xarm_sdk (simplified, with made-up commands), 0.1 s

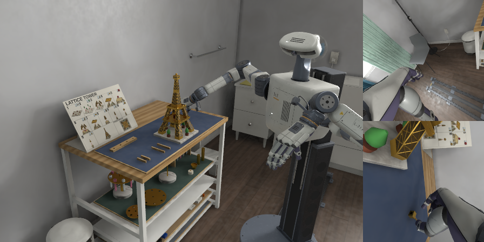R 334 -716 58, -19 -54 -82, 93 -36 2, 18, tips 15 24 124, 15 70 125, 6 44 74, -10 40 66, -21 39 59. L 405 363 299, 0 0 -100, -100 0 0, 96, tips 15 12 123, 21 -106 124, 4 -106 125, -13 -107 122, -28 -104 102. Base. Camera 1042 1034 806, -34 -85 -40, -93 36 1
right.set_servo_cartesian([334.0, -715.6, 57.7, 179.0, 35.0, 68.5])
right.set_gripper_position(158)
right.move_thumb(14.6, 23.9, 124.0)
right.move_index(15.0, 70.0, 125.4)
right.move_middle(6.3, 43.6, 73.8)
right.move_ring(-9.7, 40.3, 66.0)
right.move_little(-21.3, 38.7, 59.4)
left.set_servo_cartesian([405.3, 363.5, 298.9, -180.0, 0.0, -90.0])
left.set_gripper_position(850)
left.move_thumb(15.0, 12.0, 123.1)
left.move_index(21.1, -105.7, 124.2)
left.move_middle(4.0, -106.2, 125.3)
left.move_ring(-12.6, -106.9, 121.5)
left.move_little(-28.2, -104.4, 102.2)
base.move(0.0, 0.0, 0.0)

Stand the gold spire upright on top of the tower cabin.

right.set_servo_cartesian([332.8, -720.9, 59.2, 178.9, 24.5, 69.0])
right.set_gripper_position(154)
right.move_thumb(14.7, 23.2, 124.1)
right.move_index(14.9, 69.5, 125.4)
right.move_middle(6.2, 43.7, 74.1)
right.move_ring(-9.7, 40.3, 65.6)
right.move_little(-21.1, 38.5, 59.1)
left.set_servo_cartesian([405.5, 363.2, 298.8, -179.9, 0.0, -90.0])
base.move(0.1, 0.1, 0.0)
